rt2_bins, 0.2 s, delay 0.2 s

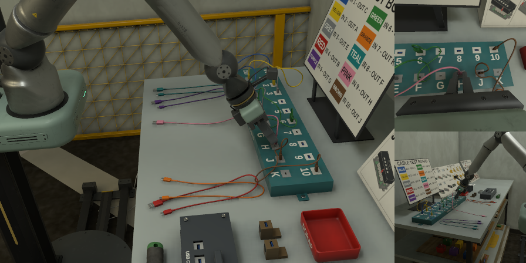R 647 -195 59, 53 -10 -84, 0 -99 12, 10. Camera 432 -1040 656, 3 83 -55, 100 -7 -5

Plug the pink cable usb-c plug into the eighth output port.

0 127 126 126 138 125 129 255
